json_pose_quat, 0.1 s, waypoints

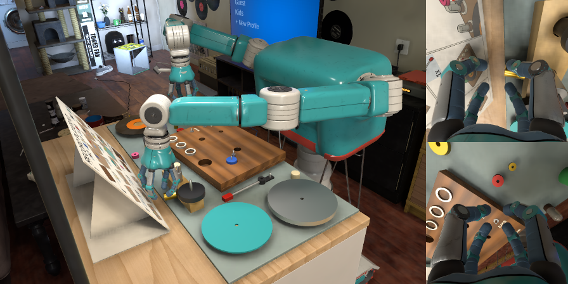R 426 -202 133, 1 0 -100, -100 5 -1, 28, tips 0 -21 123, 20 0 123, 0 21 123, -21 0 123. L 659 93 44, 14 6 -99, -75 -65 -15, 39, tips 0 27 123, 27 0 123, 0 -26 123, -26 0 123. Base. Camera 883 797 584, -42 -76 -49, -86 52 -6
{"right": {"position": [0.426, -0.202, 0.133], "rotation": [0.002, -0.688, 0.726, -0.002], "gripper": 0.028, "thumb": [0.000, -0.021, 0.123], "index": [0.020, 0.000, 0.123], "middle": [0.000, 0.021, 0.123], "ring": [-0.021, 0.000, 0.123]}, "left": {"position": [0.659, 0.093, 0.044], "rotation": [0.058, -0.907, 0.415, -0.051], "gripper": 0.039, "thumb": [0.000, 0.027, 0.123], "index": [0.027, 0.000, 0.123], "middle": [0.000, -0.026, 0.123], "ring": [-0.026, 0.000, 0.123]}, "base": [0.000, 0.000, 0.000]}

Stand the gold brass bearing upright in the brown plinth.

{"right": {"position": [0.427, -0.202, 0.133], "rotation": [0.001, -0.686, 0.728, 0.002], "thumb": [0.000, -0.020, 0.123]}, "left": {"position": [0.659, 0.093, 0.036], "rotation": [0.071, -0.904, 0.419, -0.047], "gripper": 0.027, "thumb": [0.000, 0.020, 0.121], "index": [0.018, 0.000, 0.120], "middle": [0.000, -0.017, 0.120], "ring": [-0.016, 0.000, 0.120]}}
